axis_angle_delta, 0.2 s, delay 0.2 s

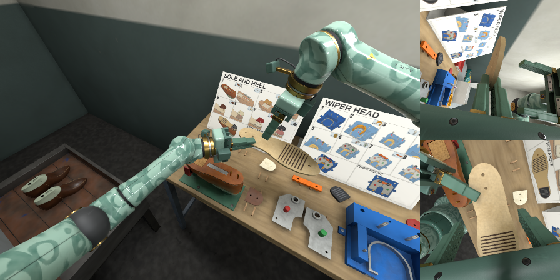R 489 -182 1113, 12 16 -98, 79 -61 0, 83. L 496 -129 1038, 17 -99 -1, -1 -2 100, 5. Base. Head 0 46. Camera 131 0 1425, 70 0 -72, 0 -100 0

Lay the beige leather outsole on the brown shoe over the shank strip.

right position: 0.1 0.1 -1.5; rotation: 0.71 0.04 0.70 0.7
left position: 0.0 0.0 0.0; rotation: -0.97 0.23 0.01 0.1; gripper: 0.0
base: 0.0 0.0 0.0
head: -0.1 0.0
